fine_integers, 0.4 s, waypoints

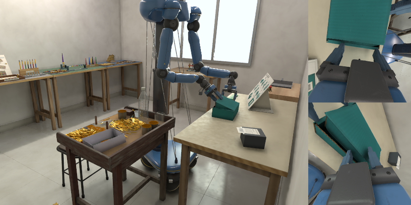R 439 -45 110, 76 3 -65, 61 -40 69, 49. L 478 93 80, 2 -52 -86, -100 -2 -1, 90. Base. Camera 845 -1704 596, -50 81 -30, 85 52 2
43924,-4544,10985,20983,13951,9829,4884,47797,9260,8049,19394,-18978,5493,9008,0,0,0

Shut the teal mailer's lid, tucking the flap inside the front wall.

44291,-4535,10867,21009,13887,9866,5807,47736,9290,7068,19554,-18975,5198,9050,15,2,0
